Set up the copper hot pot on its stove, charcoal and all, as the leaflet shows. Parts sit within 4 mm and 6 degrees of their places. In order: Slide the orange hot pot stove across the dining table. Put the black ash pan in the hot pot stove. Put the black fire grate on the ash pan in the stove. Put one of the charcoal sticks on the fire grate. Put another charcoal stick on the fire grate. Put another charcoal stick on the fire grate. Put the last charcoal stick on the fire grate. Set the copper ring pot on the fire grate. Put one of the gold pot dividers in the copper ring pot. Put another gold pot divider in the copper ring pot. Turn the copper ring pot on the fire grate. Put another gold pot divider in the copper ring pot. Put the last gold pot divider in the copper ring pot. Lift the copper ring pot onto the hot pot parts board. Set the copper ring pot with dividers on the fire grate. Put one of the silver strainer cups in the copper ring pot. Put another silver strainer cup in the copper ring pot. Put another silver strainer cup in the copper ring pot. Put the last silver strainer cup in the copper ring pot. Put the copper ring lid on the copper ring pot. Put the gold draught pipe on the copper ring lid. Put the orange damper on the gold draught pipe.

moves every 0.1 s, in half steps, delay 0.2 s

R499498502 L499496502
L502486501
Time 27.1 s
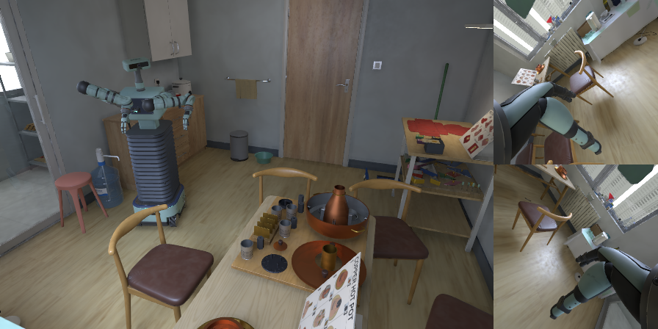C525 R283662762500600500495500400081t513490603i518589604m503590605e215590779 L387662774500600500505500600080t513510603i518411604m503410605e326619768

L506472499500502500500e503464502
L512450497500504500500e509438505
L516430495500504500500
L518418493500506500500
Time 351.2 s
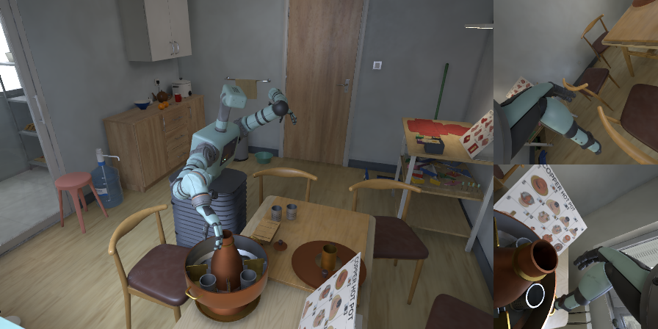C525 R471648448491595471562482423068t513499605i518579605m503579605e425651527 L562644735500600501412500547080t513510603i518411604m503410605e544605678

R554510610510494497500
R552524609510494497500
R551534608510494497500
R550540605511494499500
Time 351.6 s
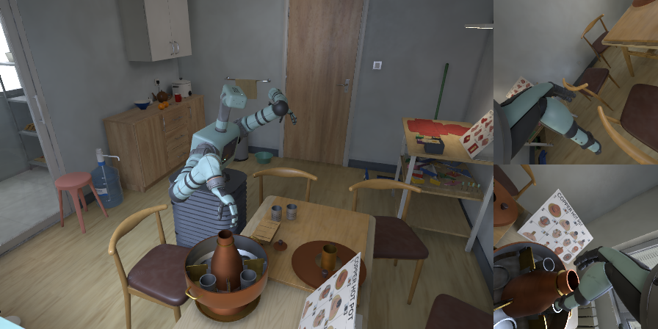C525 R481649468493596474564485425068t513499605i518579605m503579605e422657528 L562644735500600501412500547080t513510603i518411604m503410605e544605678

R550542605512494497500
R552542606511494496500e499508502
R552542606510492497500
R551542608511492499500
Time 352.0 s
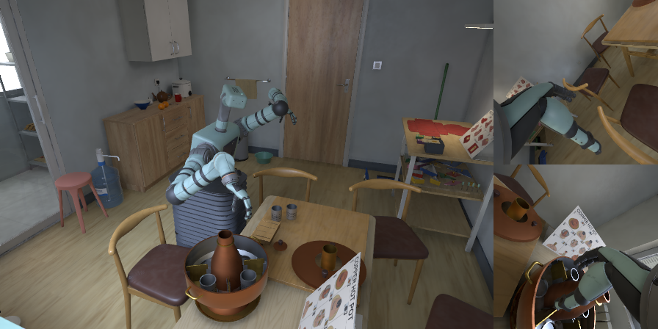C525 R493658491496598480567488427068t513499605i518579605m503579605e420660529 L562644735500600501412500547080t513510603i518411604m503410605e544605678

R549542606511494499500e512480494
R551542608510494497500e526480492
R552540606510494497500e537478491
R552540606512494497500e550486491
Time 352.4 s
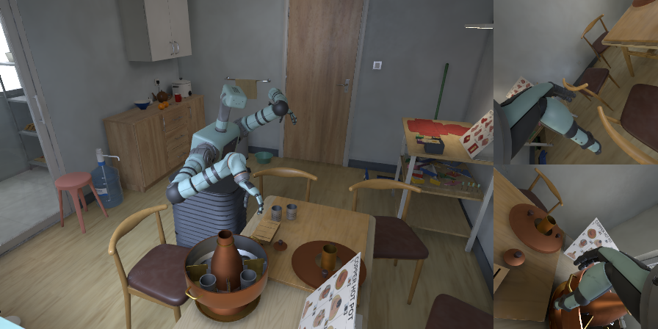C525 R504667514497599485570492429068t513499605i518579605m503579605e422655528 L562644735500600501412500547080t513510603i518411604m503410605e544605678

R552540606512492497500e565506492
R551540608510492497500e578526494
R551542608510494497500e593538501
R553542607510494497500e599544509
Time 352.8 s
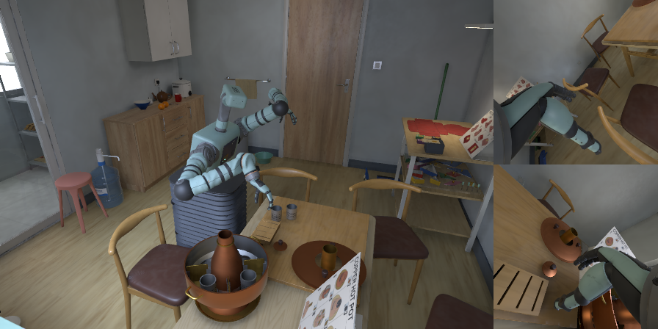C525 R517678539498600492573496432068t513499605i518579605m503579605e436655526 L562644735500600501412500547080t513510603i518411604m503410605e544605678

R552540606510492497500e598546518
R543542594510492497500e583548524
R532546576e564550525
R520544546506498499500
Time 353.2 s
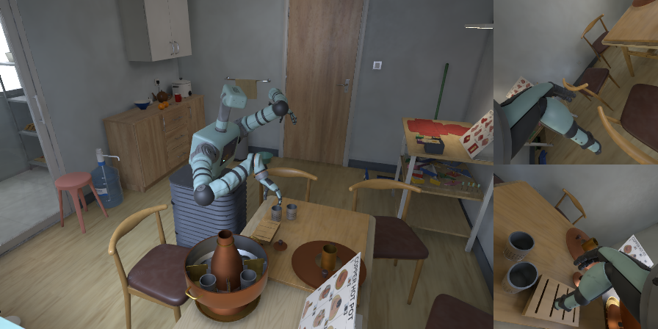C525 R528688561500600498576499435068t513499605i518579605m503579605e456663529 L563644735500600501412500547080t513510603i518411604m503410605e544605678

R508538522
R499522507
R498504503
hold
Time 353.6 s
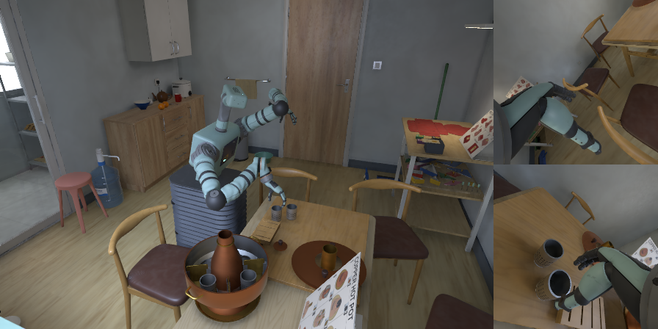C525 R531696567500600500577500436068t513499605i518579605m503579605e460670532 L562644735500600501412500547080t513510603i518411604m503410605e544605678

hold
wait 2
R498498499
R497498498
hold
